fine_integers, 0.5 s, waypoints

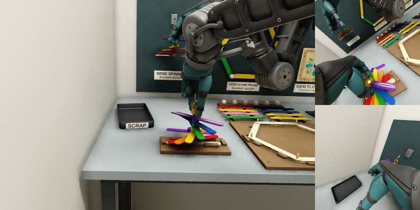R 465 -158 268, 29 26 -92, 67 -74 0, 96, tips 15 -12 123, 21 106 124, 4 106 125, -13 107 122. L 452 76 111, 0 1 -100, -1 100 1, 36, tips 15 -21 124, 23 -72 125, 6 -72 125, -10 -40 66. Camera 571 639 300, -3 -95 -31, -100 2 3
46527,-15756,26767,-27478,-10623,-5579,9600,1492,-1201,12307,2112,10563,12425,394,10631,12533,-1256,10666,12163,45236,7620,11092,87,-31388,-112,3587,1514,-2114,12440,2346,-7187,12522,646,-7215,12508,-1012,-4016,6597

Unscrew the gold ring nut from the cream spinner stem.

46552,-15761,26776,-27473,-10623,-5578,9600,1492,-1201,12307,2112,10562,12425,393,10631,12533,-1256,10666,12164,45340,7470,11152,-14339,-27888,-66,3581,1532,-2179,12438,2347,-7181,12524,647,-7220,12504,-1012,-4016,6607
